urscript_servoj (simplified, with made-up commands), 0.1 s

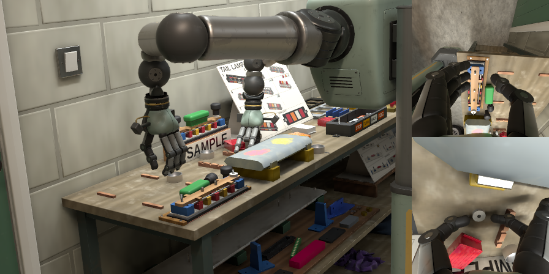R joints 88 40 -113 85 -60 8 32, 560 -235 9, -3 15 -99, -24 96 16, 34, tips 0 -27 129, 23 102 129, 0 25 131, -23 102 129. L joints 118 77 -119 122 -84 5 -47, 407 399 157, 1 -2 -100, 100 -1 1, 38, tips 0 29 145, 23 -27 147, 0 -27 147, -23 -26 146. Torso joints 788. Base. Camera -564 1457 585, 60 -76 -25, -80 -60 -6
right: servoj([1.5439, 0.6933, -1.9786, 1.4834, -1.0540, 0.1419, 0.5563])
right: rq_move(185)
right: set_thumb([0.000, -0.027, 0.129])
right: set_index([0.023, 0.102, 0.129])
right: set_middle([0.000, 0.025, 0.131])
right: set_ring([-0.023, 0.102, 0.129])
left: servoj([2.0584, 1.3403, -2.0775, 2.1238, -1.4681, 0.0803, -0.8250])
left: rq_move(178)
left: set_thumb([0.000, 0.029, 0.145])
left: set_index([0.023, -0.027, 0.147])
left: set_middle([0.000, -0.027, 0.147])
left: set_ring([-0.023, -0.026, 0.146])
set_torso([0.788])
set_base([0.000, 0.000, 0.0000])

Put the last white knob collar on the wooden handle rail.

right: servoj([1.5351, 0.6923, -1.9801, 1.4789, -1.0473, 0.1379, 0.5528])
right: set_thumb([0.000, -0.026, 0.129])
right: set_middle([0.000, 0.024, 0.131])
right: set_ring([-0.023, 0.103, 0.129])
left: rq_move(179)
left: set_index([0.023, -0.028, 0.147])
left: set_ring([-0.023, -0.027, 0.146])
set_base([0.000, 0.000, -0.0003])
